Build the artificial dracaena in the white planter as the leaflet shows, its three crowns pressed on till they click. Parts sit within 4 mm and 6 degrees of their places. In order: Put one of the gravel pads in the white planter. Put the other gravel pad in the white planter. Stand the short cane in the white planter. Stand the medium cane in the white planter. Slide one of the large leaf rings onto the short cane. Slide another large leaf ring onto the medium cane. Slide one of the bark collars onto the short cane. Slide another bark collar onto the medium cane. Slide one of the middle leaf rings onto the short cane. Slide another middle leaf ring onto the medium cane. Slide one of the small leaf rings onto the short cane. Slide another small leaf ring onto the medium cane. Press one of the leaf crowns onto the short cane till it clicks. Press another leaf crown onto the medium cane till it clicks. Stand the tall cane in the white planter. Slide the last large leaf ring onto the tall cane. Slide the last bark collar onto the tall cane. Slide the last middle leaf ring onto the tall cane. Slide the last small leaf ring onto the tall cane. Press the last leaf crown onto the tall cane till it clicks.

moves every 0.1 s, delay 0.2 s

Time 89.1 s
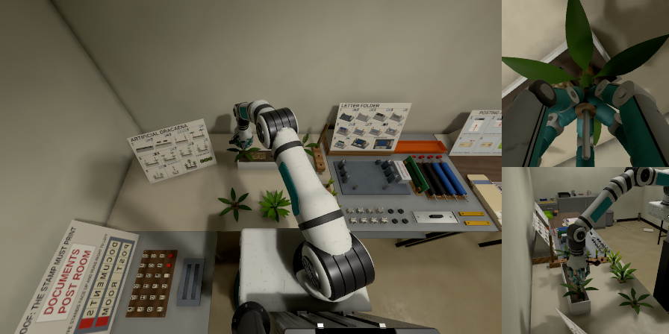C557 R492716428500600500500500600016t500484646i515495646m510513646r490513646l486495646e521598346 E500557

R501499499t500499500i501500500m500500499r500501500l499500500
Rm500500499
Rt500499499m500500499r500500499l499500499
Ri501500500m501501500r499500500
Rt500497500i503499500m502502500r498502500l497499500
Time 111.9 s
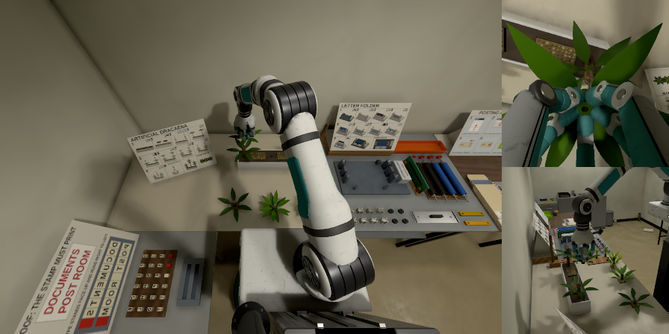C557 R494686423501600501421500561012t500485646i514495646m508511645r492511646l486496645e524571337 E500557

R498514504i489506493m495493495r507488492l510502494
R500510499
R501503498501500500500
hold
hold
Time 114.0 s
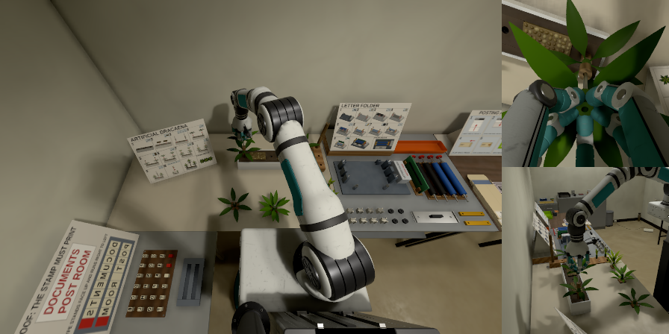C557 R491699428501600500419501559012t500485646i514496646m508511645r491511646l486495645e521587343 E500557

R501516499
R501507498t500507496i491503495m497494497r506492494l507502496
R501501498t500502499i497501498m499498499r502497498l503501499
Rt500499500i501500500m500501500r499500500l499500500
R501499499
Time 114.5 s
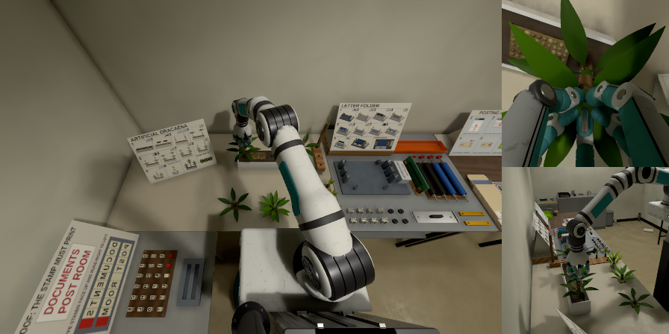C557 R492710428501600500419501559012t500485646i514496646m508511645r491511646l486495645e521594345 E500557

Rt500499500i501500500m500501500r499500500
Rm501501500r500501500l499499500
Rt500497500i503499500m502502500r499502500l497499500
Rt500493500i507498500m504504500r496506500l494498500
Rm504504500
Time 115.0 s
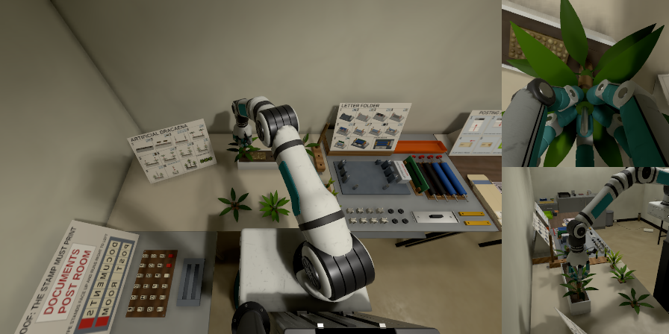C557 R492710428501600500419501559016t500483646i515495646m508513646r490513647l484495646e521594345 E500557

Rm503504501
Rt500499501r499502500
Rl499500501
Rm501501500
hold
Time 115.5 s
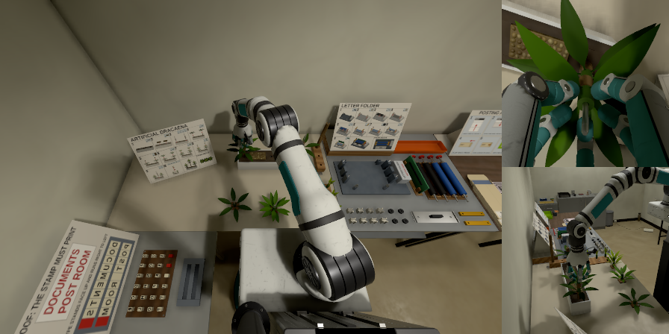C557 R492710428501600500419501559030t500477646i522493646m513518646r486518647l479493646e521594345 E500557

hold
R501486499
R501473499t500503499i499500500m499499500r501499500l502501499
R501466499t500502499
R502469496t500506498i493502497m496494497r505494497l508502497
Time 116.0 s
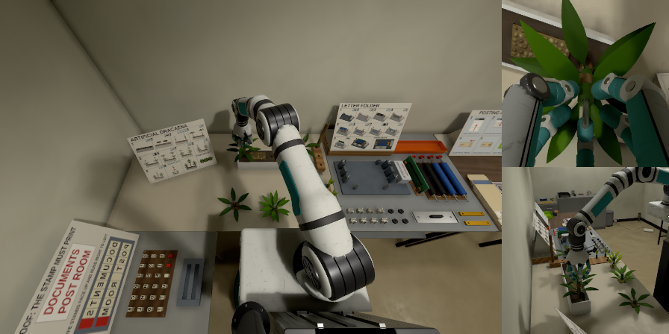C557 R492706428501600500419501559030t500477647i522493646m513519646r486519647l478493647e521593345 E500557

R506479489t500501500i500500501m500499500r501499500l501500500
R512490479i500500501
R519500467500499501500t500505498i493502497m496494497r504494497l506502497
R523506457t500500501i500500501m500500501r500500501l499500501
R526512452t500501499i497501499m499498499r501498499l502501499
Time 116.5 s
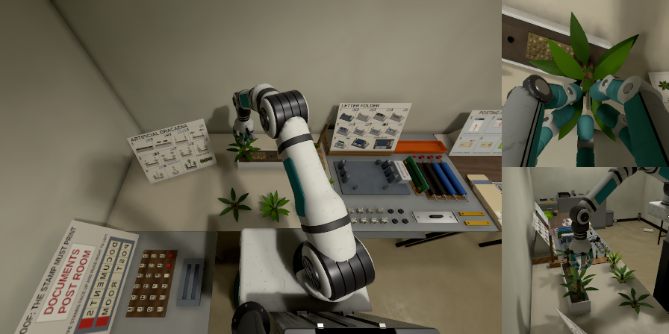C557 R495696422501600500419501558024t500480646i520494646m512516646r488516646l481494646e523580341 E500557

R526515452t500505497i492503496m496494496r504494496l507502496
R525516452499499500500t500499501i501500501m501501501r499502501l498499501
R525517453t500497502
R525518453
R525519453500499500500
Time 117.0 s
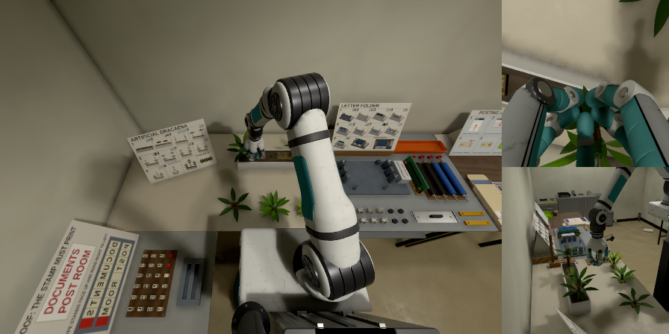C557 R508704397500600500418500557016t500483645i514496645m509512644r491513644l485495644e527564334 E500557

R525520453l499500501
R525521453
R525521454
R525522455500499500500
R524524455
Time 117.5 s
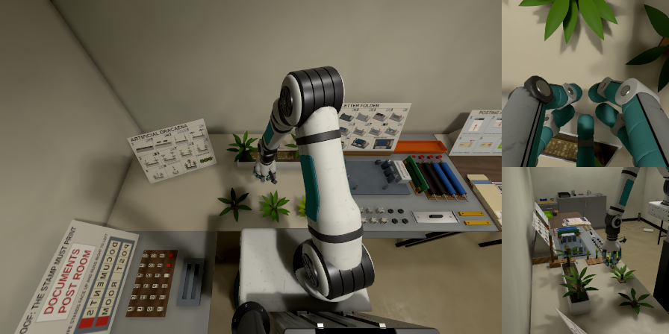C557 R521715373500600501417500556022t500481646i518494647m511515646r489516646l481494647e532560331 E500557

R523526456
R521527461
R517527468
R511525480
R505521491
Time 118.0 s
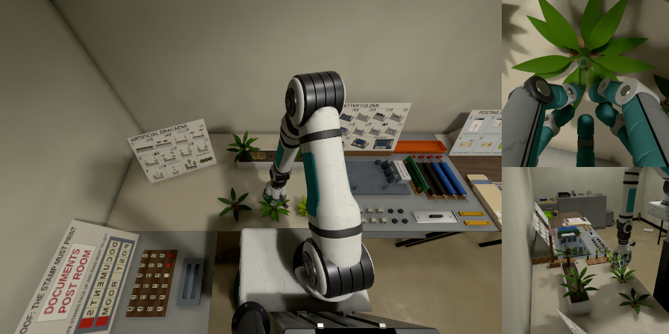C557 R533729351500600501417500556022t500481646i518494647m511515646r489516646l481494647e535564336 E500557

R502512497
hold
hold
hold
R500506500
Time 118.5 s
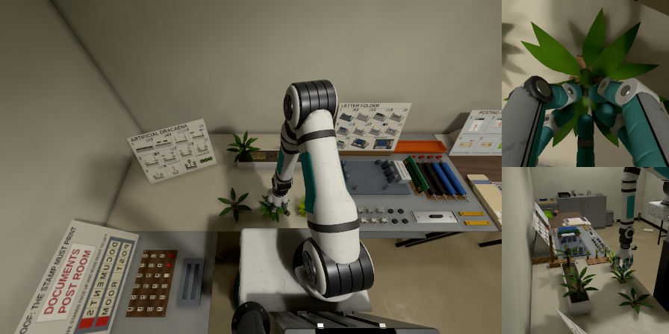C557 R535737347500600500417500556022t500481646i518494647m511515646r489516646l481494647e536572341 E500557

R500512501
R500516500
R501515500
R501513499
R501509499t500501500i498500500m499500500r500499500l502501500
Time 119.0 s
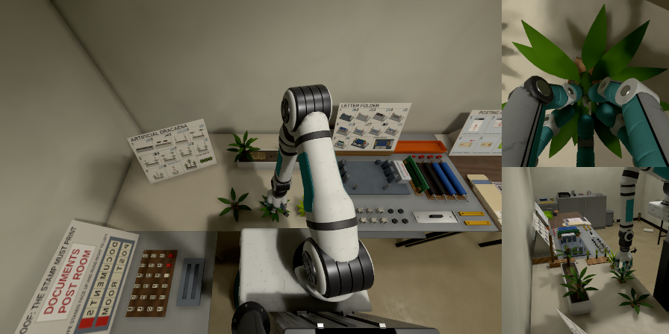C557 R534743347500600500417500556022t500481646i518494647m511515646r489516646l481494647e535578344 E500557

R501505499t500505500i495501500m497497500r502496500l505502500
R501502499
R501501499t500505500i496501500m498496500r503496500l505501500
R501501499t500501499i497501498m499499499r501498499l503501498
Rt500504497i493503495m497495496r504495496l507502495
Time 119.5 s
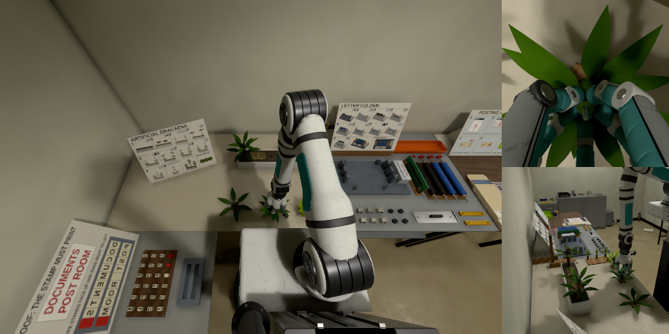C557 R534746347500600500417500556016t500485647i515495647m509513646r490513647l485495647e535581345 E500557

R501501500t500507495i489504493m494492494r507491493l511503493
Rt500506497i491503495m495493496r506493495l509503495
Rt500505498i492503496m496494497r505494496l507502496
Rt500505497i491504494m495493495r505493495l509502495
Rt500507496i489504493m494492494r506492494l510503494
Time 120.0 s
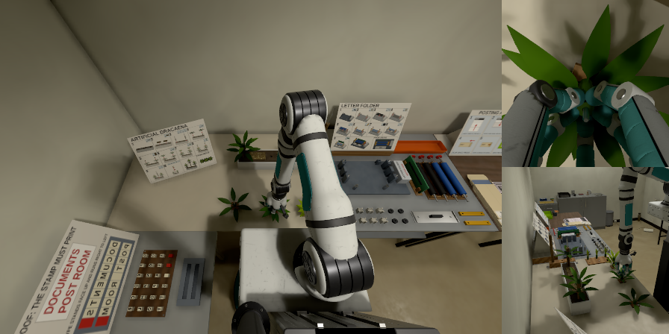C557 R534746347500600500417500556013t500486646i514495646m509512646r491512646l487496646e535582345 E500557

R500498499i488505493m493491494r507490494l511503494
R500488499t500504498i492503496m496495497r504494496l507502496
R501476499
R501468499t500505497m496494496r505494496l508502496
R501466500t500506497i490504494m495493495r506492495l509503495
R504467505t500507496i489505493m494491494r507491494l511503494
R508468511t500506497i490504495m495493496r506492495l509502495
